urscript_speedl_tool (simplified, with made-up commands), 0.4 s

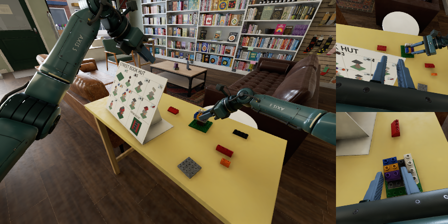R 174 376 544, -59 68 43, 59 0 81, 39. L -69 110 524, 51 71 49, 68 1 -73, 22. Base. Camera 451, 0 55 84, 100 0 0

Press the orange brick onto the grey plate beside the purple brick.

right: speedl(in_tool([0.021, 0.000, -0.020, 0.00, 0.00, 0.00]), a=5)
right: rq_move(150)
left: speedl(in_tool([0.000, 0.000, 0.000, 0.00, 0.00, 0.00]), a=5)
left: rq_move(203)
set_base([0.000, 0.000, 0.000])
